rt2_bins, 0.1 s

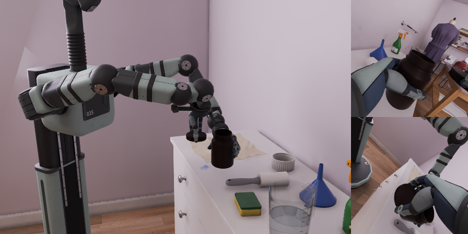R 529 44 1061, 0 0 -100, -57 82 0, 60, tips 12 4 105, 18 75 106, 3 78 106, -10 74 102. L 593 122 997, 2 -96 -27, -100 -2 0, 74, tips 12 2 105, 18 -87 104, 3 -82 106, -10 -84 103. Camera 1073 -959 1476, -50 81 -29, 85 52 -2

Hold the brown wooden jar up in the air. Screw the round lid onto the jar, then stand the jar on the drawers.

0 125 119 133 128 127 140 111 128 128 128 128 128 128 128 128 128 128 128 128 123 118 128 127 128 126 68 128 128 128 128 128 128 128 128 128 128 128 128
